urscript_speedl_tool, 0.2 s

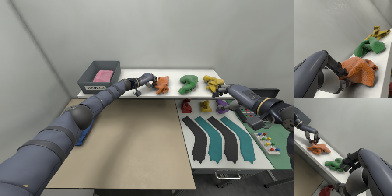R 299 333 339, -15 85 50, -25 -52 82, 34, tips 15 22 124, 21 71 125, 4 71 125, -13 72 121, -27 74 109. L 59 457 628, 59 72 37, -61 70 -38, 5, tips 16 -32 126, 22 -51 126, 4 -52 126, -13 -47 122, -28 -49 110. Base. Head 0 43. Camera 855, 0 68 73, 100 0 0

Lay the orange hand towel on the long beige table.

speedl(in_tool([0.000, 0.000, 0.000, 0.00, 0.00, 0.00]), a=5) # right
rq_move(164) # right
set_thumb([0.000, 0.000, 0.000]) # right
set_index([0.000, 0.000, 0.000]) # right
set_middle([0.000, 0.000, 0.000]) # right
set_ring([0.000, 0.000, 0.000]) # right
set_little([0.000, 0.000, 0.000]) # right
speedl(in_tool([0.000, 0.000, 0.000, 0.00, 0.00, 0.00]), a=5) # left
rq_move(255) # left
set_thumb([0.005, -0.023, -0.018]) # left
set_index([-0.001, 0.014, -0.008]) # left
set_middle([0.001, 0.008, -0.007]) # left
set_ring([0.000, 0.000, 0.000]) # left
set_little([0.000, 0.000, 0.000]) # left
set_base([0.000, 0.000, 0.00])
set_head([0.00, 0.00])
